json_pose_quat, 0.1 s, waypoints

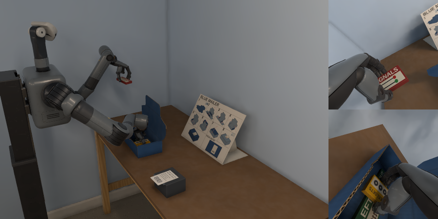R 554 24 835, 27 2 -96, 3 100 3, 60, tips 17 9 124, 27 85 125, 6 84 124, -13 40 66. L 577 329 1155, 3 -2 -100, -97 -22 -3, 45, tips 17 -16 124, 26 -77 125, 6 -77 125, -14 -43 56. Base. Camera -122 -1599 1759, 42 82 -38, 89 -46 -2
{"right": {"position": [0.554, 0.024, 0.835], "rotation": [0.135, 0.019, 0.991, 0.012], "gripper": 0.060, "thumb": [0.017, 0.009, 0.124], "index": [0.027, 0.085, 0.125], "middle": [0.006, 0.084, 0.124], "ring": [-0.013, 0.040, 0.066]}, "left": {"position": [0.577, 0.329, 1.155], "rotation": [0.001, -0.782, 0.623, -0.021], "gripper": 0.045, "thumb": [0.017, -0.016, 0.124], "index": [0.026, -0.077, 0.125], "middle": [0.006, -0.077, 0.125], "ring": [-0.014, -0.043, 0.056]}, "base": [0.000, 0.000, 0.000]}

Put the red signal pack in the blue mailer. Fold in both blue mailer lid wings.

{"right": {"position": [0.554, 0.024, 0.845], "rotation": [0.134, 0.019, 0.991, 0.009], "thumb": [0.017, 0.008, 0.124], "middle": [0.006, 0.085, 0.124], "ring": [-0.013, 0.041, 0.066]}, "left": {"position": [0.576, 0.318, 1.145], "rotation": [0.000, -0.783, 0.622, -0.021], "gripper": 0.031, "thumb": [0.018, -0.026, 0.122], "index": [0.026, -0.072, 0.124], "middle": [0.006, -0.072, 0.124], "ring": [-0.013, -0.042, 0.057]}}
